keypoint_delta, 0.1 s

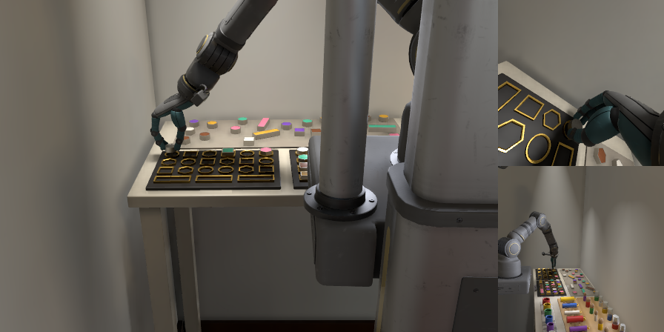R -170 396 972, 0 100 0, -96 0 28, 17, tips 13 25 105, 18 54 105, 3 55 105. Base. Camera 430, -1 42 91, 100 2 0

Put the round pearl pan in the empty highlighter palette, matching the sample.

R501508500485499505513499496t500503499i500498499m500499499 B500500500
